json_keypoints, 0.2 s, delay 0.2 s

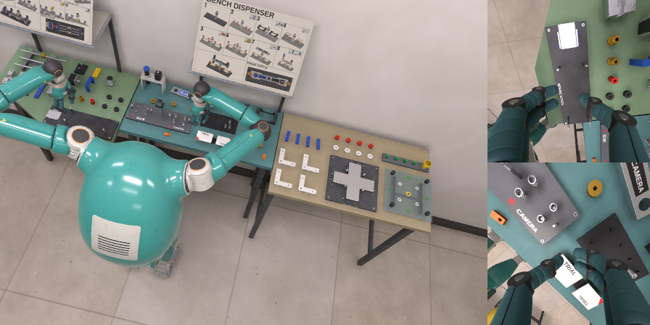R 453 -142 869, -1 0 -100, 82 -57 -1, 14, tips 0 -16 146, 12 15 146, -12 15 147. L 314 406 948, 1 0 -100, 98 -18 1, 30, tips 0 24 146, 12 -23 146, -12 -23 146. Base. Camera -600 -367 2462, 49 -1 -87, 21 -97 13
{"right": {"points": [453.5, -142.7, 989.4, 438.7, -132.7, 869.5, 467.1, -152.2, 869.3], "thumb": [0.0, -16.3, 145.6], "index": [11.5, 15.0, 146.5], "middle": [-11.5, 15.4, 147.0]}, "left": {"points": [313.5, 406.6, 1068.2, 338.9, 401.7, 948.3, 289.5, 410.9, 948.0], "thumb": [0.0, 24.1, 145.8], "index": [11.5, -23.3, 146.5], "middle": [-11.5, -23.3, 146.5]}, "base": [0.0, 0.0, 0.000]}

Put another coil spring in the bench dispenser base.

{"right": {"points": [505.5, -239.8, 978.1, 494.4, -225.8, 858.1, 516.4, -253.6, 858.1], "thumb": [0.0, -17.3, 145.6], "index": [11.5, 15.1, 146.4], "middle": [-11.5, 15.3, 147.0]}, "left": {"points": [313.4, 406.2, 1068.3, 338.6, 401.5, 948.5, 289.6, 410.6, 948.2], "thumb": [0.0, 24.0, 145.8], "index": [11.5, -23.3, 146.0], "middle": [-11.5, -23.3, 146.0]}, "base": [-0.2, -0.2, 0.000]}
